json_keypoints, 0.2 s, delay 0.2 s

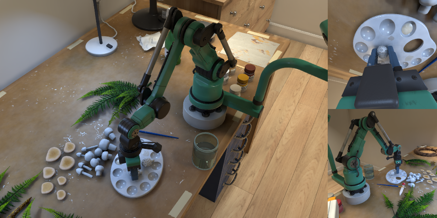R 327 -54 28, 1 0 -100, -71 -70 -1, 24. Camera 702 283 774, -60 -38 -71, -53 85 0
{"arm": {"points": [326.3, -54.3, 148.3, 342.8, -38.4, 28.4, 311.4, -69.6, 28.1]}}

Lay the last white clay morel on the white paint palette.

{"arm": {"points": [326.5, -54.2, 148.4, 347.5, -33.8, 28.6, 306.9, -74.1, 28.2]}}
